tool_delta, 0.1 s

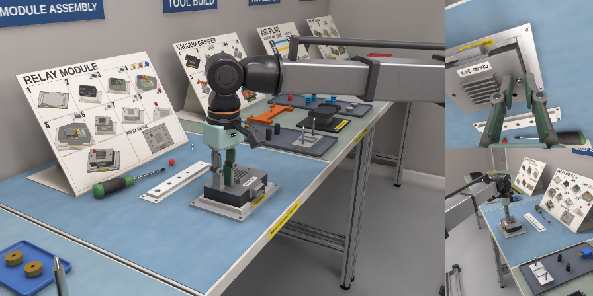R 0 381 777, -1 100 1, -72 0 -69, 17. Camera 446, 0 37 93, 100 1 0

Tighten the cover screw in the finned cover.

R500500500499500417500
